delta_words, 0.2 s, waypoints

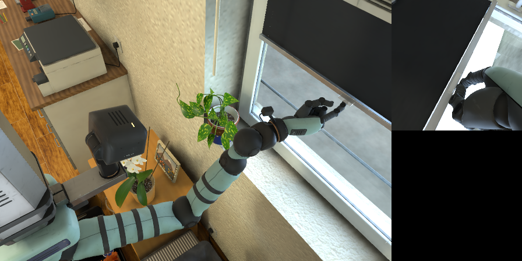R 330 577 599, 51 -19 84, 85 1 -52, 0, tips 33 78 94, 26 110 121, 5 41 64, -11 37 58, -27 37 54. Base. Camera 1405, -1 77 64, 100 1 0

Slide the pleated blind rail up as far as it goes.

R up 52 tipright 1t500500500i500501500m500500500r500500500l500500501
